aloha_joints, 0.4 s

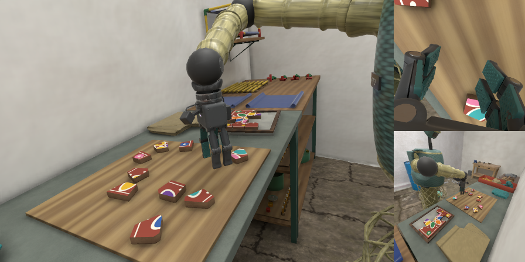R joints 104 27 69 124 93 72 53, 542 27 75, 0 -1 -100, 65 -76 0, 63. Torso joints 609. Base. Camera 328 579 344, 41 -86 -31, -91 -38 -13
[1.814, 0.471, 1.206, 2.159, 1.620, 1.250, 0.928, 0.57, 0.609, 0.000, 0.000, 0.000]

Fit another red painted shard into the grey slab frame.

[1.778, 0.293, 1.241, 2.056, 1.624, 1.245, 0.867, 0.57, 0.609, 0.000, 0.000, 0.000]
